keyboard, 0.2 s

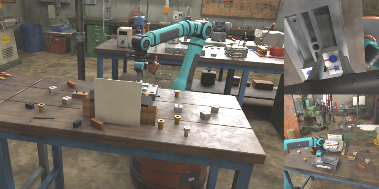R 7 457 1379, 0 100 0, 15 0 99, 35. Base. Camera 524, 2 36 93, 100 -5 0

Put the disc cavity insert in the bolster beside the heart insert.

> d1 f7 s1 x35
